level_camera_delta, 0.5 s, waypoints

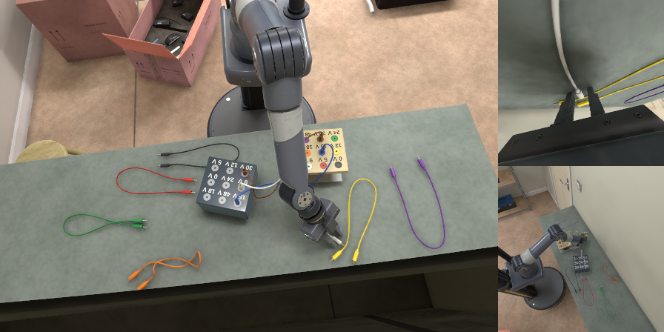R 175 953 141, 52 76 -38, 59 0 81, 26. Base. Camera 968, -7 93 36, 100 8 0

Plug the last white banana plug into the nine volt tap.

R500502500500500500474 B500500500
